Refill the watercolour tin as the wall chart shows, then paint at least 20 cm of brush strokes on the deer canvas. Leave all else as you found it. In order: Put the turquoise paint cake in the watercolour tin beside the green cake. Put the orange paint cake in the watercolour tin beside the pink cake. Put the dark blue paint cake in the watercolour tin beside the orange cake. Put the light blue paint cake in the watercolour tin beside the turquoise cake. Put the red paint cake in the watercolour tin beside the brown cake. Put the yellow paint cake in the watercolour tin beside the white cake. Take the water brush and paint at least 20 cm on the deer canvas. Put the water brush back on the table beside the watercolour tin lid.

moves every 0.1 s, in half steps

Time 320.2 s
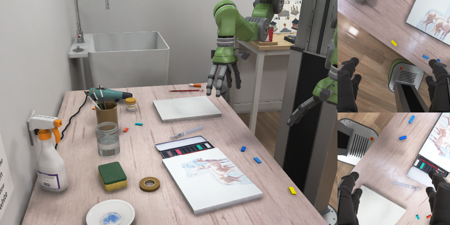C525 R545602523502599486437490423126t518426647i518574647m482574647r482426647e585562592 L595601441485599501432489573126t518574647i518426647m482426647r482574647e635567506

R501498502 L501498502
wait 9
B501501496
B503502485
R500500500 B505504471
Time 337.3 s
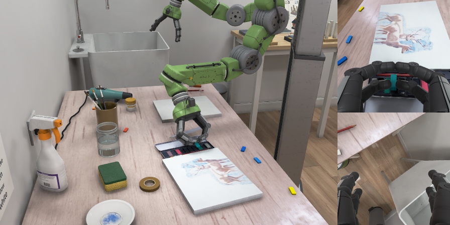C525 R492585681467595499411470534126t518426647i518574647m482574647r482426647e579559663 L520637487534572440408512462000t518508630i518495630m482489631r482511631e569584555

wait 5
Lt500498500
hold
Lt500498499
hold
L501500502
L501504506500502500500t500499499
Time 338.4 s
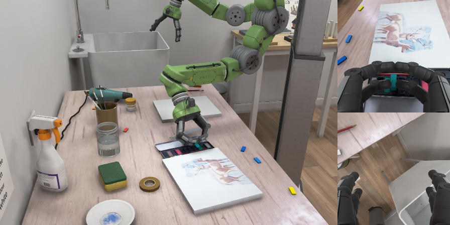C525 R492585682467595499411470534126t518426647i518574647m482574647r482426647e579559663 L520637487534572440408512463000t518508630i518495630m482489631r482511631e569584555

L500508510500504500500
L501510506
L501508502
L502506500
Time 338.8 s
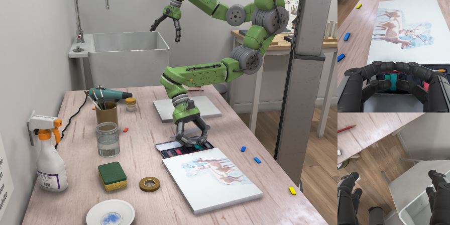C525 R492585682467595499411470534126t518426647i518574647m482574647r482426647e579559663 L520639488533572440407512464000t518508630i518495630m482489631r482511631e570584555

L502506500
hold
L500500502
L498500501
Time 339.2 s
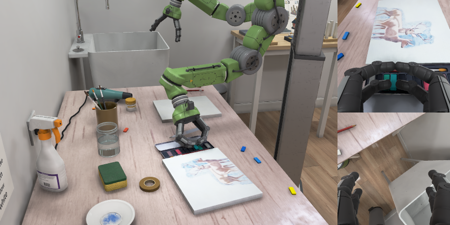C525 R492585681467595499411470534126t518426647i518574647m482574647r482426647e579559663 L519640488533572440407512464000t518508630i518495630m482489631r482511631e570585555

L498500501
hold
L500500500
hold
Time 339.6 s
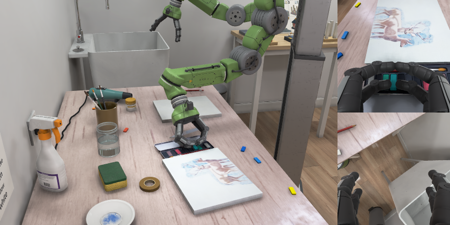C525 R492585682467595499411470534126t518426647i518574647m482574647r482426647e579559663 L519640488533572440407512464000t518508630i518495630m482489631r482511631e569584555

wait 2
Lt500501499i500499499m500502498r500498498
Lt500505500i500493500m500498499r500502499
Lt500508501i500489501m500495500r500505500
Lt500507501i500490501r500505500
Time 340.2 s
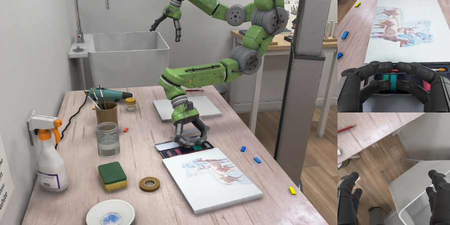C525 R492585682467595499411470534126t518426647i518574647m482574647r482426647e579559663 L519640488533572440407512464003t518511630i518492630m482488630r482512631e569584555

hold
Lm500498500
hold
hold
hold
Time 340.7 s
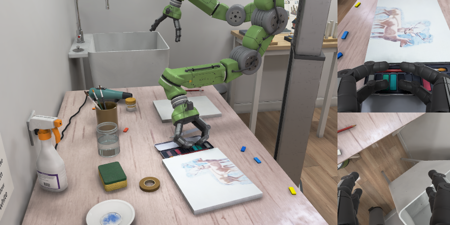C525 R492585682467595499411470534126t518426647i518574647m482574647r482426647e579559663 L519640488533572440407512464017t518517631i518484631m482483631r482516631e569584555

L500476502500510502500t500502500i500498500m500498500r500502500
L494454509501520502500t500503500i500496500m500497500r500504500
L473456528501528502500m500497500r500503500
L449468549501534502500
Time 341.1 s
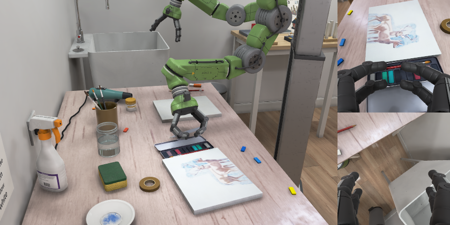C525 R492585681467595499411470534126t518426647i518574647m482574647r482426647e579559663 L514633493521573436403511480023t518520631i518480631m482481631r482520631e573584557

L432476562501538502500
L427482565501538502500
L424484566501536502500
L424486566501536502500
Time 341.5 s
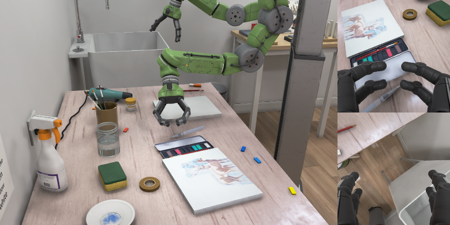C525 R492585682468595499411470534126t518426647i518574647m482574647r482426647e579559663 L497629507502574433401510508024t518520631i518480631m482480631r482520631e573583558

L424486566501538502500
L425486564503538503500
L425486564503538505500
L424488566503538505500
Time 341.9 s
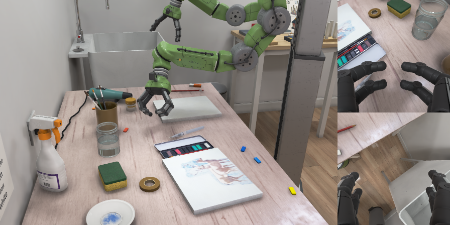C525 R492585682467595499411470534126t518426647i518574647m482574647r482426647e579559663 L479626521481575436407508536024t518520631i518480631m482480631r482520631e568583560

L422490566503540503500
L423490564503540503500
L425492564503538505500
L425492564501538504500
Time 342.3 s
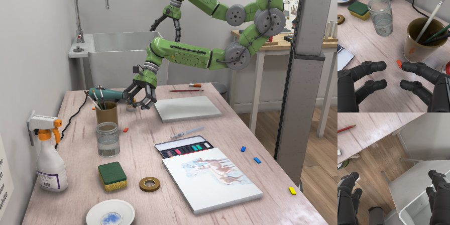C525 R492585682467595499411470534126t518426647i518574647m482574647r482426647e579559663 L461624536463575445421506561024t518520631i518480631m482480631r482520631e562582561

L423494564501538502500
L422496566503538503500
L423496564503538505500
L423498564503538505500
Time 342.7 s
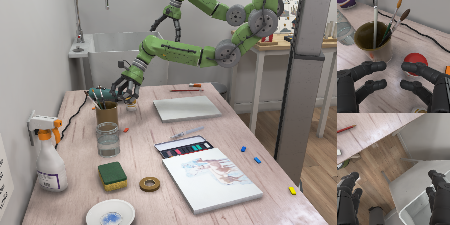C525 R492585682467595499411470534126t518426647i518574647m482574647r482426647e579559663 L444624550448574458441504581024t518520631i518480631m482480631r482520631e554580564

L421498563503540503500
L423498562503540503500
L423498564503538503500
L423500564503538503500
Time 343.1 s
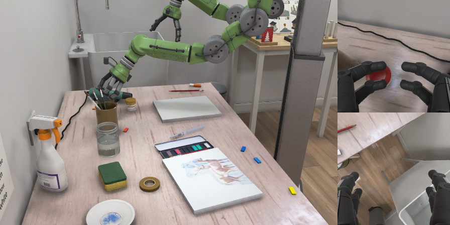C525 R492585682467595499411470534126t518426647i518574647m482574647r482426647e579559663 L426624565438574476466502594024t518520631i518480631m482480631r482520631e543577566

L424500560503538505500
L429506555503536505500
L449524539503526503500
L470542522502516500500
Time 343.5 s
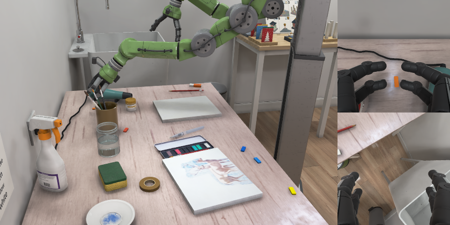C525 R492585682467595499411470534126t518426647i518574647m482574647r482426647e580559663 L412628576433573491488501599024t518520631i518480631m482480631r482520631e531571568

L487548509502508500500
L498540501
L505524497
hold
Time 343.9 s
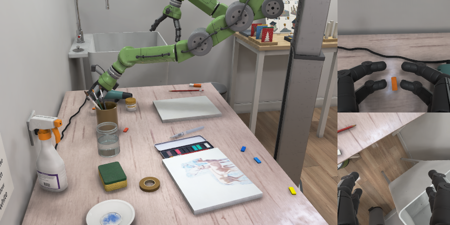C525 R492585682467595499411470534126t518426647i518574647m482574647r482426647e580559663 L411635577432573493490500600024t518520631i518480631m482480631r482520631e528570569

hold
hold
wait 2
L501514502500502500500
L501528504500504500500
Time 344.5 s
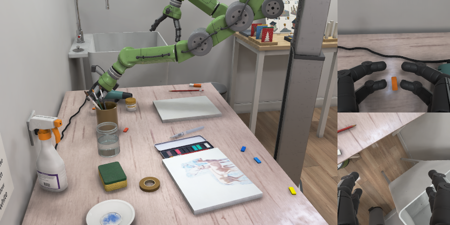C525 R492585682467595499411470534126t518426647i518574647m482574647r482426647e580559663 L411636577432573494491500600024t518520631i518480631m482480631r482520631e527570569

L501532504
L500524502
L502514500
hold
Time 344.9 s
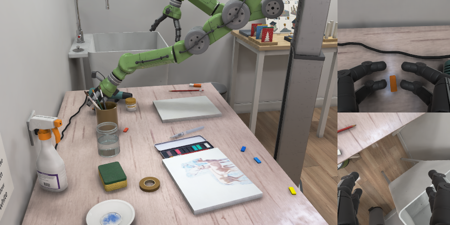C525 R492585682467595499411470534126t518426647i518574647m482574647r482426647e580559663 L411642578432573495492500600024t518520631i518480631m482480631r482520631e525568569

hold
hold
hold
L502496500500502500500t500495500i500503500m500503500r500497500
Lt500493500i500505500m500505500r500495500
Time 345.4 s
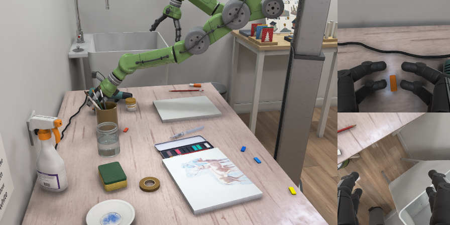C525 R492585682467595499411470534126t518426647i518574647m482574647r482426647e580559663 L411642578432573495493500600023t518519631i518480631m482481631r482519631e525568569

Li500505500m500505500r500495500
Li500505500m500505500r500494500
Lt500498500i500505500m500505500r500494500
Lt500498500i500505500m500505500r500494500
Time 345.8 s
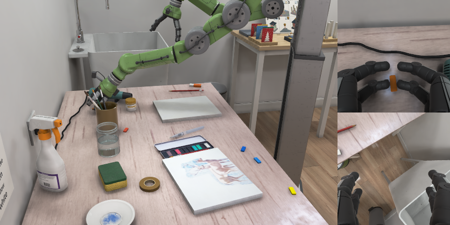C525 R492585682467595499411470534126t518426647i518574647m482574647r482426647e580559663 L411642578432573495493500600011t518513631i518486631m482487631r482513631e525568569

Lt500497500i500505500m500505500r500494500
Lt500496500i500505500m500501500r500499500
L504498499t500496500i500505500
Lt500496500i500505500r500500499
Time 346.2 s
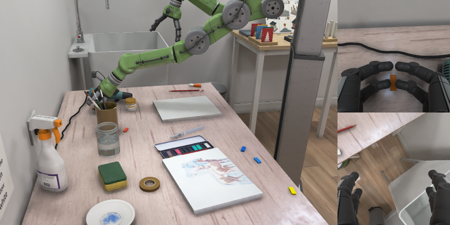C525 R492585682467595499411470534126t518426647i518574647m482574647r482426647e580559663 L411642578432573495493500600002t518509631i518491631m482488632r482511632e525569569

Lt500496500
L502494500t500500499i500502498m500504498r500496498
L502472500t500500498i500503497m500505497r500495497
L502446499
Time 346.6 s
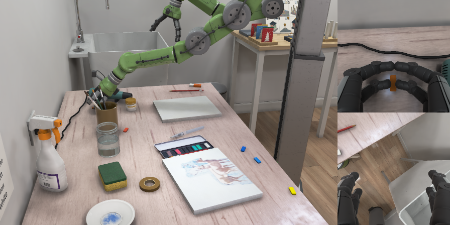C525 R492585682467595499411470534126t518426647i518574647m482574647r482426647e580559663 L411640578432573495493500600000t518508631i518494630m482488631r482511631e526569569

L502420499
L502400499
L505390497
L510392492
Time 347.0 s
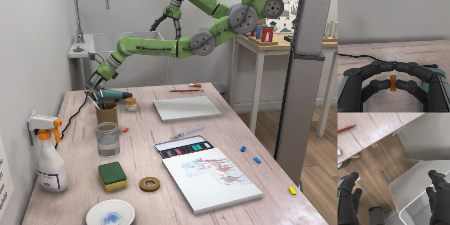C525 R492585682467595499411470534126t518426647i518574647m482574647r482426647e580559663 L411623578432573495493500600000t518508630i518494630m482488631r482511631e530569568

L522396478
L537404466500496500500
L553426453500476502500
L564452441499456504500
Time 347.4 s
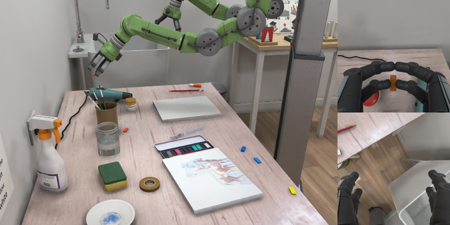C525 R492585682467595499411470534126t518426647i518574647m482574647r482426647e579559663 L419600571432573491486499599000t518508630i518494630m482488631r482511631e537570566

L572476433501448504500
L575492430501448504500
L578506426500452502500
L578512424500454502500
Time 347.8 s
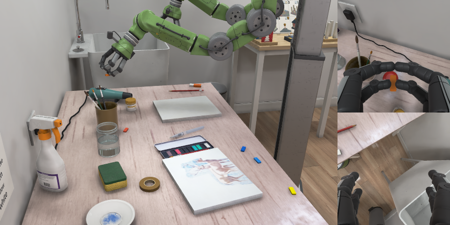C525 R492585682467595499411470534126t518426647i518574647m482574647r482426647e579559663 L435597555437571467451497587000t518508630i518494630m482488631r482511631e548574564

L578516424500456502500
L578518424499456504500
L578520424499456504500
L578520424500454502500
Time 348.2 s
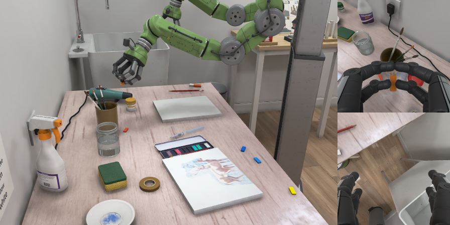C525 R492585682467595499411470534126t518426647i518574647m482574647r482426647e579559663 L452601538449569450427495568000t518508630i518494630m482488631r482511631e558578562

L578522424500454502500
L578524426500456502500
L578526426500456502500
L578526424500454502500
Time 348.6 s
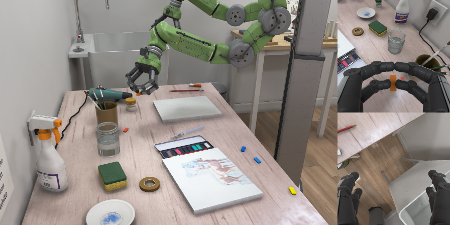C525 R492585682467595499411470534126t518426647i518574647m482574647r482426647e579559663 L467605524464569437411493544000t518508630i518494630m482488631r482511631e566580560

L576526424498454501500
L576528424498456501500
L576530424500456502500
L576530424499456504500
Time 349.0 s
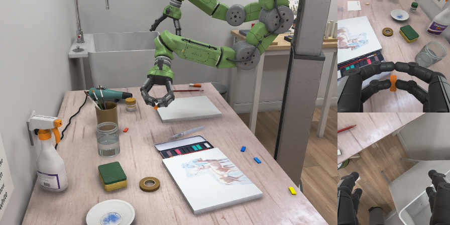C525 R492585682467595499411470534126t518426647i518574647m482574647r482426647e579559663 L486611505487569428401491509000t518508630i518494630m482488631r482511631e570581558

L576530426499456504500
L576532426500456502500
L570540431500456502500
L560552438500460502500
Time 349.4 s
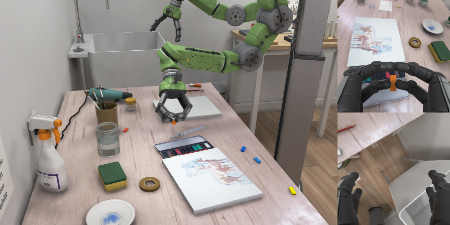C525 R492585682467595499411470534126t518426647i518574647m482574647r482426647e579559663 L501618491506569428403488481000t518508630i518494630m482488631r482511631e570582556

L541566458500476502500
L523576481
L510568494
L504550499
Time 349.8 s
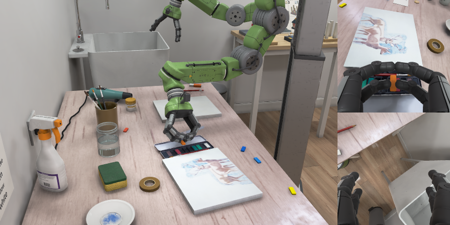C525 R492585681467595499411470534126t518426647i518574647m482574647r482426647e579559663 L508634484516569429407488466000t518508630i518494630m482488631r482511631e570585555

L502526500500500500500
hold
L502500500
hold
hold
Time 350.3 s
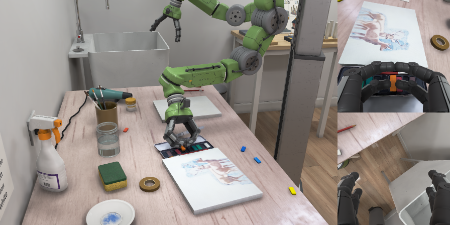C525 R492585682467595499411470534126t518426647i518574647m482574647r482426647e579559663 L508638484517569429407488466000t518508630i518494630m482488631r482511631e570585555

L502504500500498500500
L502508500
L500508500500498500500
L500506500
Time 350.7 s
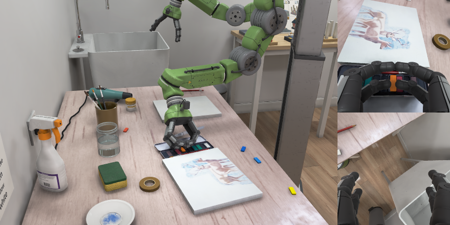C525 R492585682467595499411470534126t518426647i518574647m482574647r482426647e579559663 L508639484518569430407488465000t518508630i518494630m482488631r482511631e569585555

hold
L503500503
L505500503
L505500503
